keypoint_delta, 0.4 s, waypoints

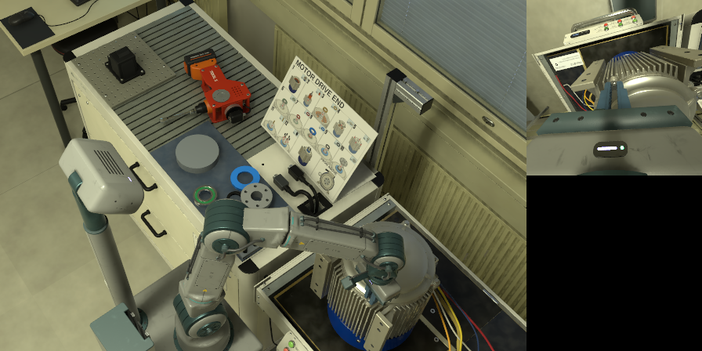R 291 1444 689, 0 100 0, -50 0 86, 10. Base. Camera 1798, 1 81 59, 100 -2 0

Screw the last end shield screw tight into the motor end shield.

R500500500530500516473500483 B500500500
